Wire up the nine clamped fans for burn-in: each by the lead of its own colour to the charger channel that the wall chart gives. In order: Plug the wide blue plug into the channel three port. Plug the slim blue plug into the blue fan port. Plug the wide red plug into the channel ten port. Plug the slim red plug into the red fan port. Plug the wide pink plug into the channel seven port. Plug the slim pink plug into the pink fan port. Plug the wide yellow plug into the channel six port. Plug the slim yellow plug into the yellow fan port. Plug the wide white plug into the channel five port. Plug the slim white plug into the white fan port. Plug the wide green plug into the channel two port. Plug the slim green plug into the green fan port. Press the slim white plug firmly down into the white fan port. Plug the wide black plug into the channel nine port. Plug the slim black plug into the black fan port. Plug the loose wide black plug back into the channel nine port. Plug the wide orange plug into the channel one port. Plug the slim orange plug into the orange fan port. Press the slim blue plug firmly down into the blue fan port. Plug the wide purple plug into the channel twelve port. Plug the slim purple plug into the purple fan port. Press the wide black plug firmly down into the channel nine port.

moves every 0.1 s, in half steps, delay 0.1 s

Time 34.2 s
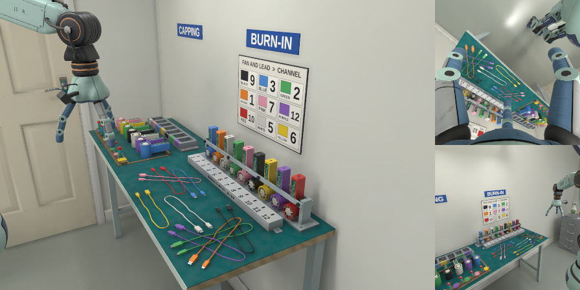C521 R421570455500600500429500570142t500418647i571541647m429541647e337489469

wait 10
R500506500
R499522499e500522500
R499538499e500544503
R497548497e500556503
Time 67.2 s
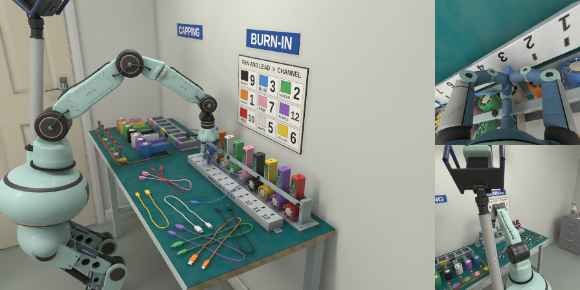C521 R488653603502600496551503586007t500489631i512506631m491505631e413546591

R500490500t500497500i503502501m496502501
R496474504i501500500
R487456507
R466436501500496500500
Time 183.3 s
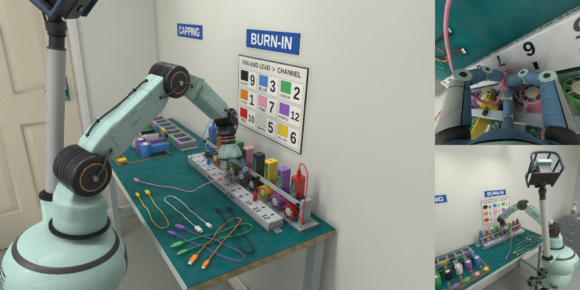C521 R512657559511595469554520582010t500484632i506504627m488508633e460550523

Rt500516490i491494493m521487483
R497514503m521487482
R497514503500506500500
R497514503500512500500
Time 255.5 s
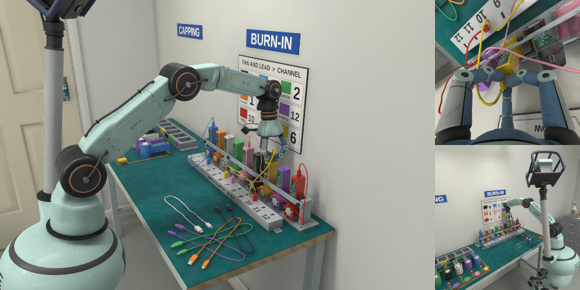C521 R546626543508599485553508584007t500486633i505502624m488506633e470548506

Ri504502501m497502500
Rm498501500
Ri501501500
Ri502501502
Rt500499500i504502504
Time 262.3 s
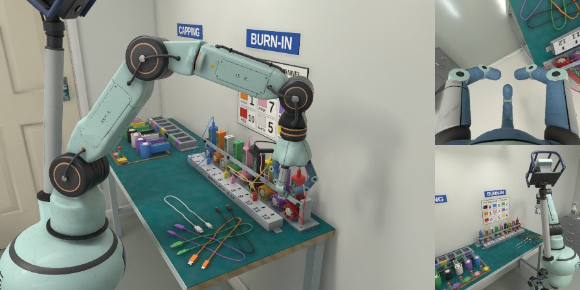C521 R542604439500600501551500586026t500479633i519511633m482511633e460526461

hold
R500500500
hold
hold
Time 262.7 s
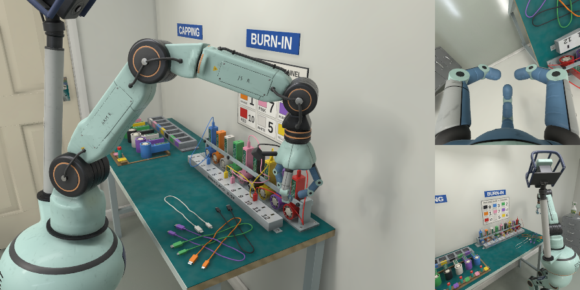C521 R543604436500600500551500586026t500479633i519511633m482511633e461527459

B500502500
B500506500
B500510500
B500514500
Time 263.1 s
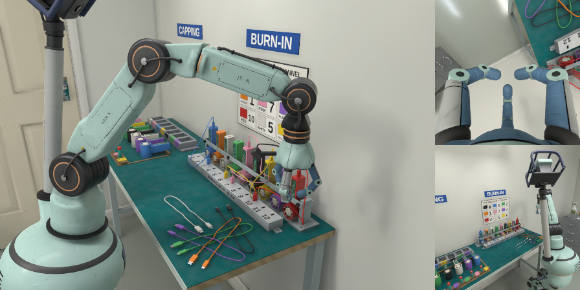C521 R543605437500600500551500586026t500479633i519511633m482511633e461526460

B500517500
B500520501
B500524501
B500527501
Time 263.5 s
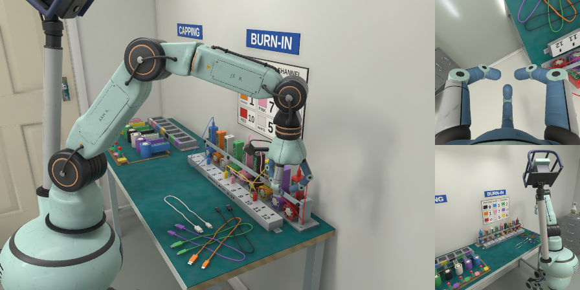C521 R539605444500600500551500586026t500479633i519511633m482511633e457526467

B500530500
B500533500
B501535501
B501535501
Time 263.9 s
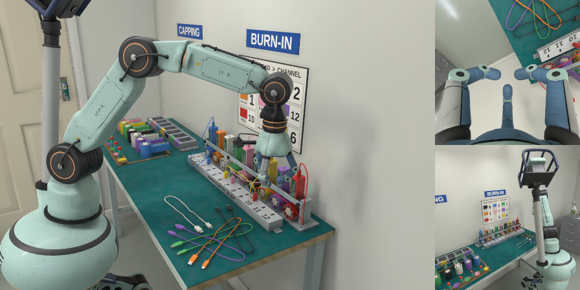C521 R532604456500600500550500586026t500479633i519511633m482511633e451527478

B500536501
B500538500
B500538500
B500538501
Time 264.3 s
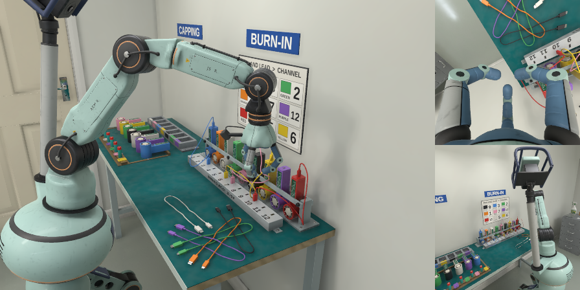C521 R525604469500600500550500586026t500479633i519511633m482511633e443527492

B500538501
B500537501
B500536501
B501535501
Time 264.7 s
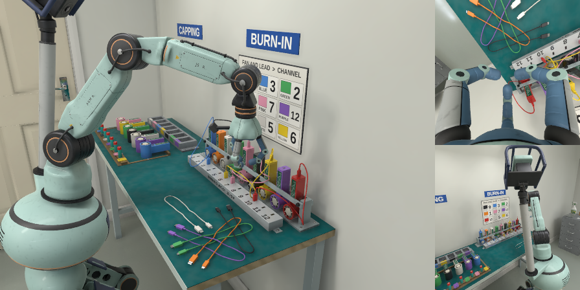C521 R516604486500600500550500587026t500479633i519511633m482511633e435526507

B501532500
B500530500
B500527500
B500524501
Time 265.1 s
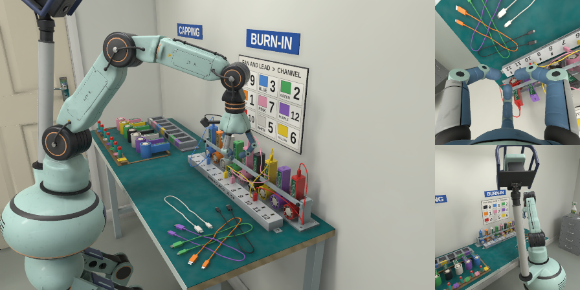C521 R511604497500600500550500587026t500479633i519511633m482511633e428526519

B500521501
B500518500
B500514500
B500510500
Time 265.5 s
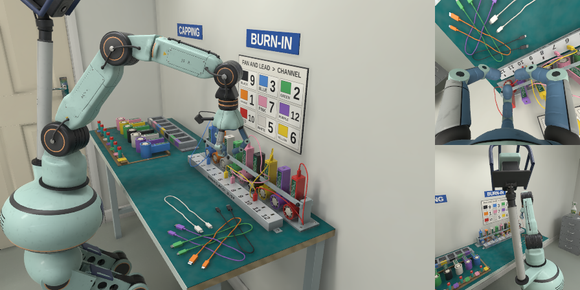C521 R505604506500600500550500587026t500479633i519511633m482511633e424526528

B500506500
hold
hold
R499502499500502500500
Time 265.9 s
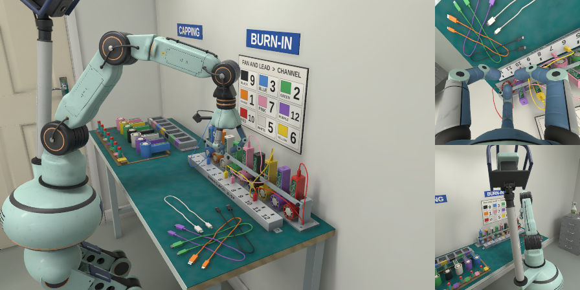C521 R504604508500600500550500587026t500479633i519511633m482511633e422526530

R492510494500512500500
R483518491499524499500
R478526485499536499500
R474530483499548499500
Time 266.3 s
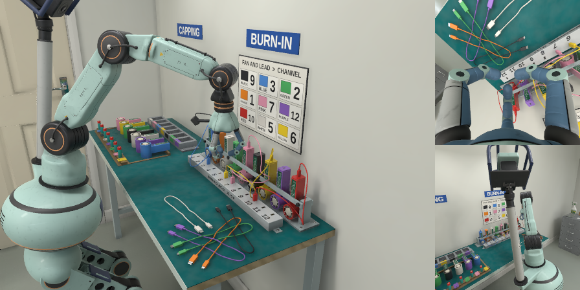C521 R502607506500600500560500580026t500479633i519511633m482511633e421526530

R472534482499558499500
R472534482497566497500
R472532482497568497500
R474530483497568497500
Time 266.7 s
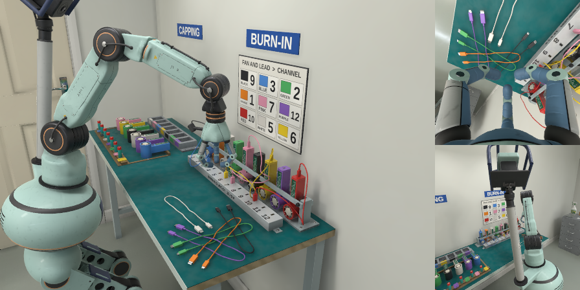C521 R497614502502600498586500551026t500479633i519511633m482511633e418524530

R475530485499568496500
R475528485499568496500
R477528486499566496500
R478526485499566496500
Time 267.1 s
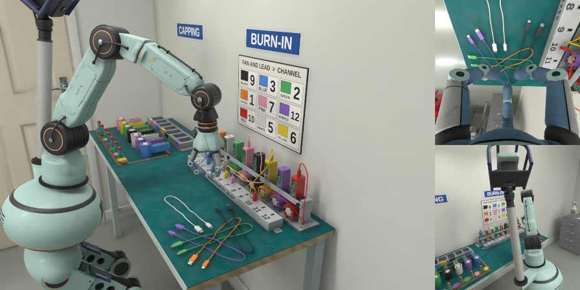C521 R491621498503600496600497496026t500479633i519511633m482511633e416522530

R478526485500568494500
R479528486500568494500
R481528488500566494500
R482530489500566494500
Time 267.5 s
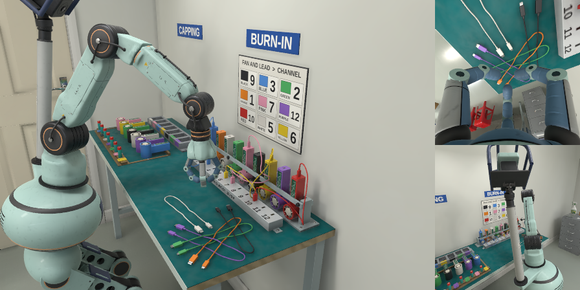C521 R487626496504600494588493453026t500479633i519511633m482511633e415521529

R482532489500568494500
R482532489500568492500
R485534489500566492500
R486536491502566493500
